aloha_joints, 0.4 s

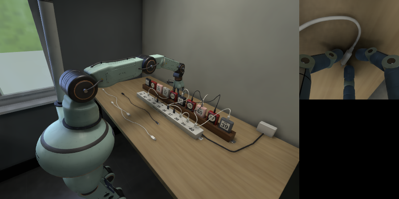R joints -8 75 30 -3 59 18, 745 106 18, 20 0 -98, 97 -14 19, 23, tips 0 -19 146, 17 10 147, -17 10 147. Torso joints 314. Base. Camera -100 -619 556, 53 71 -48, 81 -58 3
[-0.148, 1.308, 0.520, -0.046, 1.037, 0.308, 0.16, 0.000, -0.019, 0.146, 0.017, 0.010, 0.147, -0.017, 0.010, 0.147, 0.314, 0.000, 0.000, 0.000]

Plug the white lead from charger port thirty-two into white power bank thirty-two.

[-0.148, 1.326, 0.495, -0.046, 1.044, 0.308, 0.06, 0.000, -0.012, 0.147, 0.010, 0.005, 0.147, -0.009, 0.005, 0.147, 0.314, 0.000, 0.000, 0.000]
